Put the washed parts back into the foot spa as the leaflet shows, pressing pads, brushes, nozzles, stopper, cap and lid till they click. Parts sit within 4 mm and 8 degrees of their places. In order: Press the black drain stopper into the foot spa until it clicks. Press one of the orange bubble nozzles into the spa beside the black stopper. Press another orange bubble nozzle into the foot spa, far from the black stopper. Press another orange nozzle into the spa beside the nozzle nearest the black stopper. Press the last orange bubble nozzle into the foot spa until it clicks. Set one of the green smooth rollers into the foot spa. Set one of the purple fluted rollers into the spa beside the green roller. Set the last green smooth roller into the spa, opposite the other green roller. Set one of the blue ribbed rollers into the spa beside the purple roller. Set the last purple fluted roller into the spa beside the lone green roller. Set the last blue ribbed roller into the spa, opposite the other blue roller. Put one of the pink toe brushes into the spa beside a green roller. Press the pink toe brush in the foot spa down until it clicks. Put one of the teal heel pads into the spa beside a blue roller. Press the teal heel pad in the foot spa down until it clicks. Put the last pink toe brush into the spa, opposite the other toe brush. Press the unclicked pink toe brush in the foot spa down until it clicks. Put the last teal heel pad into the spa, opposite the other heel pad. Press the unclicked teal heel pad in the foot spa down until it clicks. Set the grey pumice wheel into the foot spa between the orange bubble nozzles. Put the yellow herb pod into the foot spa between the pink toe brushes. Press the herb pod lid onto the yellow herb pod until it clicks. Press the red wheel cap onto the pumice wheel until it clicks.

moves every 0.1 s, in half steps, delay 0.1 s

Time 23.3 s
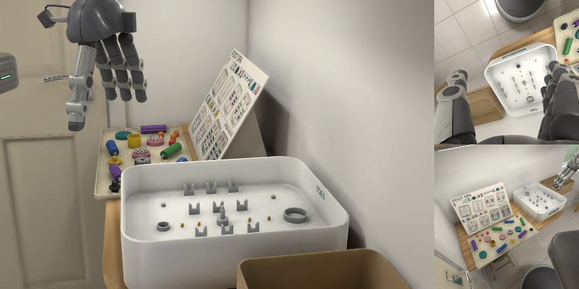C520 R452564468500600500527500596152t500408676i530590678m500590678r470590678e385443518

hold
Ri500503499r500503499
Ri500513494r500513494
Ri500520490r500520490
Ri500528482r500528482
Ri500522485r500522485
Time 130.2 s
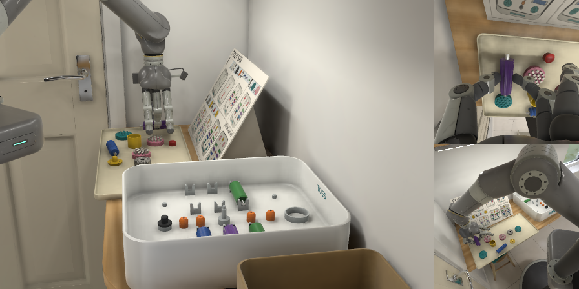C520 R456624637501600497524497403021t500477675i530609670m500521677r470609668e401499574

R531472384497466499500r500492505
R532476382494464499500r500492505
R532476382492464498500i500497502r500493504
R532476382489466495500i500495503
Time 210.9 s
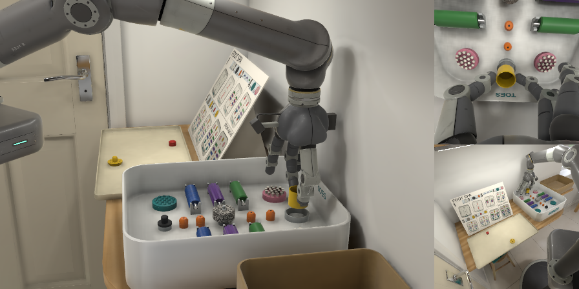C520 R541614490500600501484499599035t500468675i530606671m500526678r470608670e445522488

hold
R498510501
R499522503502500499500
R499524503
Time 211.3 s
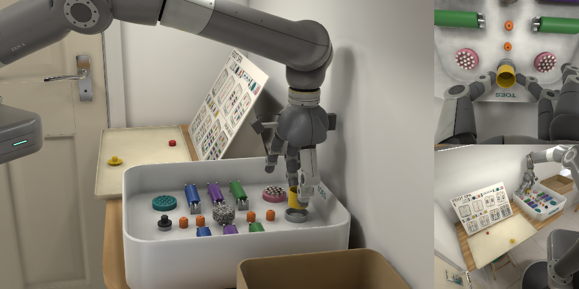C520 R541614490500600501484499599035t500468675i530609669m500526678r470612667e445522488

R498518501
R499514498
R499514498
R500512500
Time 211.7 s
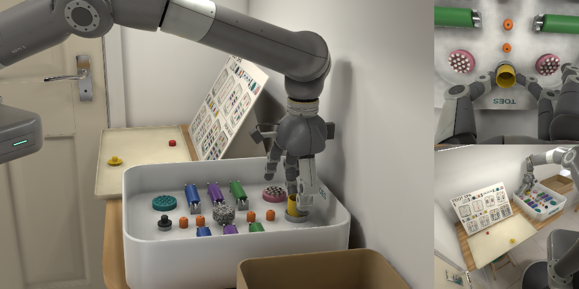C520 R541619491500600502484498599035t500468675i530609669m500527678r470612667e445524487

R500508500
hold
hold
hold
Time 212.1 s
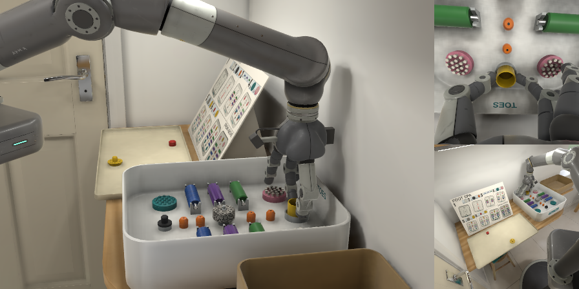C520 R541621490500600502484498599035t500468675i530609669m500527678r470612667e445525487

R500498500t500504499i500503498m500494499r500503498
Rt500500499i500499500m500499500r500499500
R500496500t500498500i500499500m500501500r500499500
Rt500497500i500499501m500503500r500499501
R500496500t500496500m500504499
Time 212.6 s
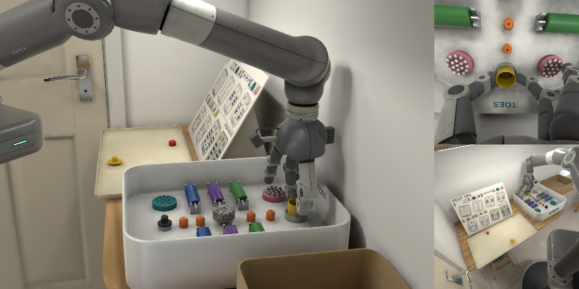C520 R541621490500600502484498599037t500467675i530609669m500528679r470611667e445524487

R497490499t500495500i500505497m500507499r500504498
R484470501t500497501i500509493r500508494
R464452504t500499500i500511491m500504500r500509493
R437452513501502502500i500510492r500508493
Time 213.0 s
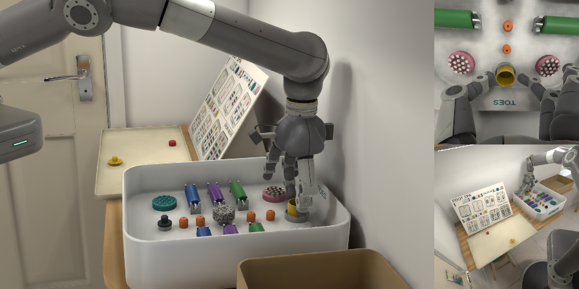C520 R539618491500600502484498599047t500463675i530613666m500534678r470615665e444521487

R415462523i500507494r500506495
R406468539
R401470556i500503498
R401474571501498502500e432426514
